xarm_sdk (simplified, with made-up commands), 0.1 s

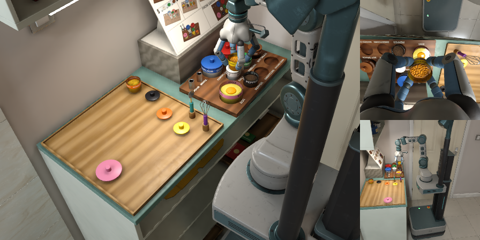R 353 -274 1007, -1 1 -100, 71 70 1, 49, tips 0 -33 156, 34 0 157, 0 34 157, -34 0 157. Base. Camera -188 668 1838, 46 -53 -72, -80 -60 -7
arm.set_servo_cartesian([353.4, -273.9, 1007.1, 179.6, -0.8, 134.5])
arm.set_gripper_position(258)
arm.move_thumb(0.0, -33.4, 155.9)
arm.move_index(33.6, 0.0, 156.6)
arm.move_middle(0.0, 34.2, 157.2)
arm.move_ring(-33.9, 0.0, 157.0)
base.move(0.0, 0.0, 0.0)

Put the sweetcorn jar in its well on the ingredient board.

arm.set_servo_cartesian([350.0, -329.0, 992.9, 179.9, -0.3, 134.3])
arm.set_gripper_position(180)
arm.move_thumb(0.0, -8.5, 144.9)
arm.move_index(-3.9, 0.0, 136.2)
arm.move_middle(-1.0, -6.8, 133.2)
arm.move_ring(6.0, 0.0, 134.5)
base.move(-0.1, 0.0, 0.0)
